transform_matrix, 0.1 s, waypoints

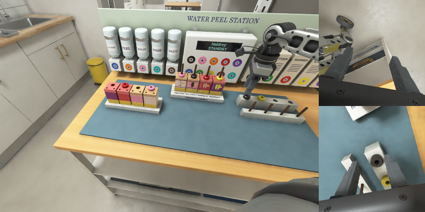R 411 -531 103, 0 0 -100, 74 -68 0, 43. L 200 419 255, 0 0 -100, 95 33 0, 64. Base. Head -20 45. Camera 116 -28 443, 67 -24 -71, -34 -94 0
right matrix: 0.678 0.735 -0.005 0.411 0.735 -0.678 0.001 -0.531 -0.003 -0.004 -1.000 0.103; gripper: 0.043
left matrix: -0.326 0.945 0.000 0.200 0.945 0.326 -0.004 0.419 -0.004 -0.001 -1.000 0.255; gripper: 0.064
base: 0.000 0.000 0.000
head: -0.349 0.784

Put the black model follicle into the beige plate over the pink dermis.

right matrix: 0.684 0.729 -0.002 0.404 0.729 -0.684 0.003 -0.548 0.001 -0.003 -1.000 0.089
left matrix: -0.319 0.948 0.000 0.201 0.948 0.319 -0.001 0.420 0.000 0.000 -1.000 0.255
head: -0.347 0.784
